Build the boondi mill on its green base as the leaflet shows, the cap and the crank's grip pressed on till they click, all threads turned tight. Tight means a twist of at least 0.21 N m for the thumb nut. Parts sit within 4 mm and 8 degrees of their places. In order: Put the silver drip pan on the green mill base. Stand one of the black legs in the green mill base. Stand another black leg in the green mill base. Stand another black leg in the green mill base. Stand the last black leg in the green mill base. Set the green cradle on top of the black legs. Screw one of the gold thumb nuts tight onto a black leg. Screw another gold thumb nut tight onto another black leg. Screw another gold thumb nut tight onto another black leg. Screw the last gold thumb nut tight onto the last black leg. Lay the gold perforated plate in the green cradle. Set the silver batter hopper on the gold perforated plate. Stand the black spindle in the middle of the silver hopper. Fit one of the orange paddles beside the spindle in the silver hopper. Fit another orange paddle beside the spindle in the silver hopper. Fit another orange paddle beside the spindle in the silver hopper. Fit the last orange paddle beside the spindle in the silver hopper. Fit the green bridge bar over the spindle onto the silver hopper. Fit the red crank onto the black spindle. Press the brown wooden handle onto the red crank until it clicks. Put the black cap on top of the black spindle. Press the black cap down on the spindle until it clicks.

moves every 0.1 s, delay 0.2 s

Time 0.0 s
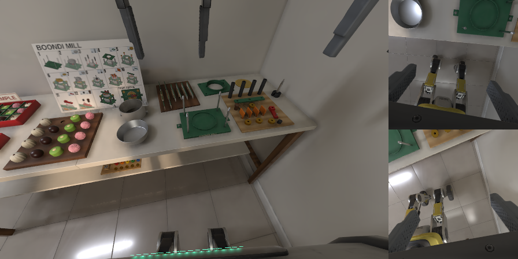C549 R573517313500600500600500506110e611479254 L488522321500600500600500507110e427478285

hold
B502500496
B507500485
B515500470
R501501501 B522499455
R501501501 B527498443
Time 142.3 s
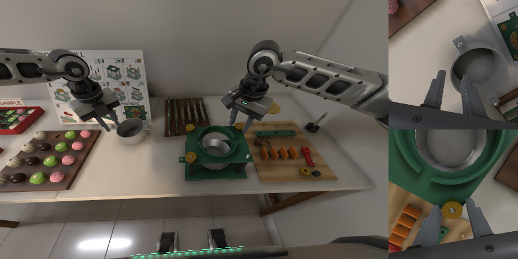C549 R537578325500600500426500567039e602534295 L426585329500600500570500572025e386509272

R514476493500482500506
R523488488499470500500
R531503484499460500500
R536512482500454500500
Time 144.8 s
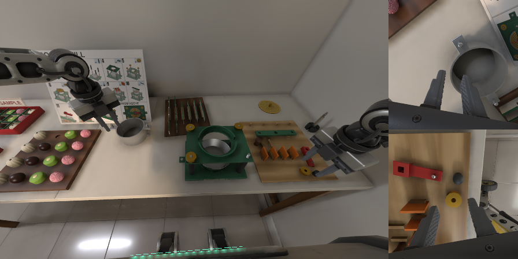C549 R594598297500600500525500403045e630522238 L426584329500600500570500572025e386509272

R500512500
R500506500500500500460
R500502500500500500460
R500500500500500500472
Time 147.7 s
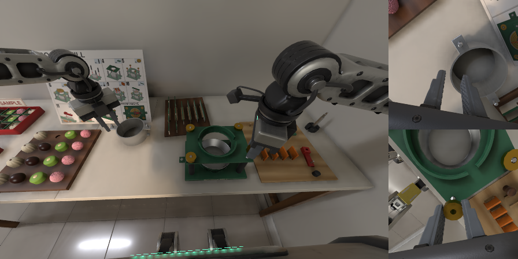C549 R539573297500600500538500593027e609531289 L426585329500600500570500572025e386509272

R500503500
R500506500500499500500
R500507500
R500508500
R500508500
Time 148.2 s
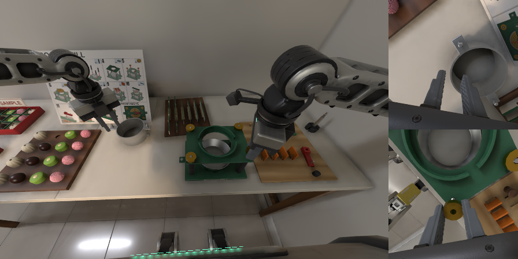C549 R538575297500600500537500593027e609532289 L426585329500600500570500572025e386509272

R500508500
R500508500
R500508500500504500500
R500505501500522499500
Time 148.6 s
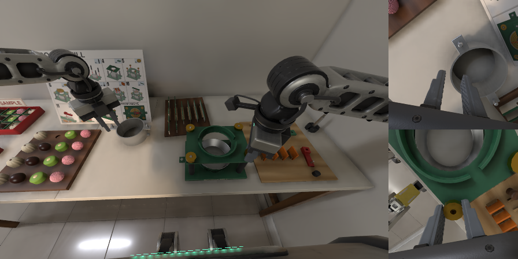C549 R538578297500600500537500593027e609534288 L426585329500600500570500572025e386509272

R501504500500541500500
R501504500500551500500
R501504500500553499500e501501500
R501503500500553500500e499498500
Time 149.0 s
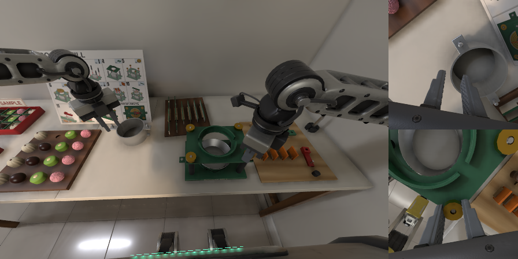C549 R539579298500600500577500564027e609535288 L426585329500600500570500572025e386509273

R500503500500553500500
R500503500500553499500
R500503500500554500500
R500503500500554500500
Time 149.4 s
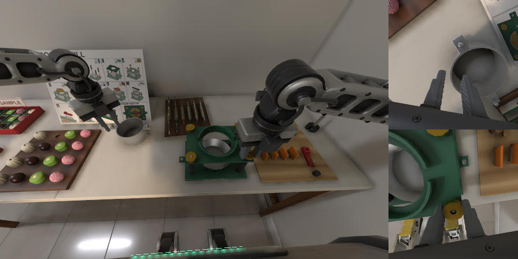C549 R538579298500600500600500492027e609534288 L426584329500600500570500572025e386509273

R500503500500553499500
R500503500500553499500
R500503500500553499500
R500503500501553500500e501499499
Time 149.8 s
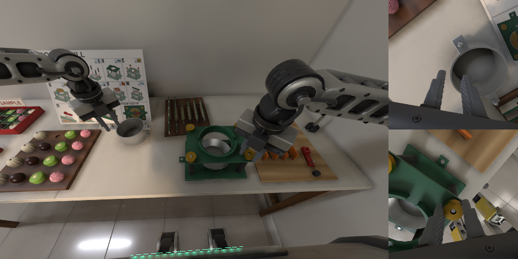C549 R539579298500600500565499424027e609535288 L426584329500600500570500572025e386509273

R500503500501553500500
R500503500500554499500
R500503501500554499500
R500503501500553500500
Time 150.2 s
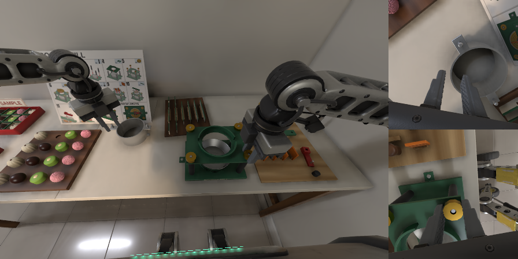C549 R539579298500600500492500400027e609535288 L426585329500600500570500572025e386509273

R500503501501553500500
R500503501501553499500
R500503501500553499500e500499501
R500503501501554500500
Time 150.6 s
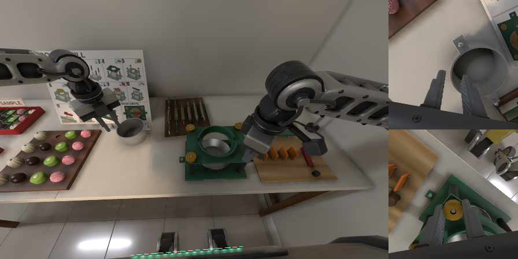C549 R539579298500600499425500434027e609536288 L426585329500600500570500572025e386509273

R500503501501554499500
R500503501500553499500
R500503501500553500500
R500503501500554499500
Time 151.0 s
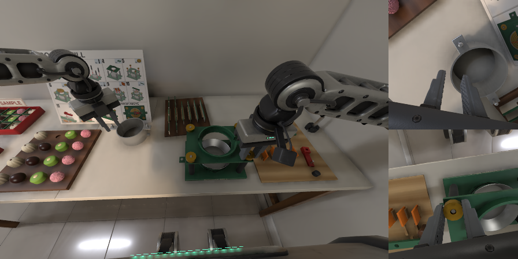C549 R538579298500600500400500506027e609536288 L426585329500600500570500572025e386509273

R500502501500554499500
R500502501501553499500e500500501
R501502501501551499500
R501502501500539500500
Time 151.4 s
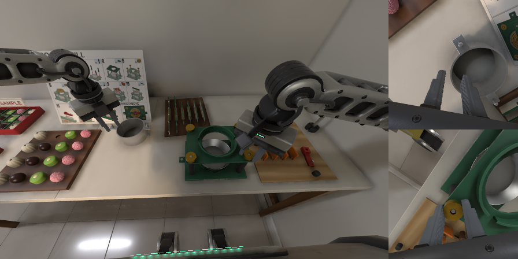C549 R538579298501600500434501575027e609537288 L426585329500600500570500572025e386509273

R501502501500526500500
R501502501500513499500
hold
R501502501500501500500
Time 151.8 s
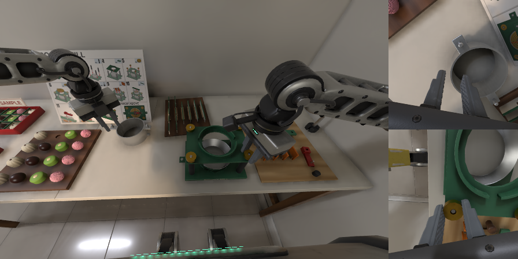C549 R538579298500600499469501595027e609537288 L426584329500600500570500572025e386509273

hold
hold
R501502501500477500512
R501502501500454500500
R500501500500445500500
